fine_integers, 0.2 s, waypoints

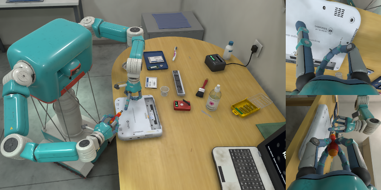R 522 -197 852, -3 98 -19, 70 16 70, 17, tips 0 -16 122, 14 0 122, 0 14 122, -16 0 122. L 514 2 805, -1 -6 -100, -100 -4 1, 0, tips 0 5 111, 83 0 119, 0 -6 111, -87 0 116. Base. Camera 921 -764 1674, -30 65 -69, 90 44 3
52196,-19703,85164,-7681,-19591,-15925,1694,0,-1587,12177,1413,0,12230,0,1447,12222,-1647,0,12227,51442,168,80550,22370,-21395,557,0,0,509,11109,8285,0,11885,0,-638,11126,-8723,0,11599,0,0,0

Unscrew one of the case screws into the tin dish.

52197,-19686,85174,-7679,-19595,-15927,187,0,729,10668,-1698,800,9968,500,-2054,9421,1353,900,10127,51528,185,80013,21769,-20832,1877,0,0,139,10801,8683,0,11590,0,-24,10711,-8706,0,11626,0,0,-1
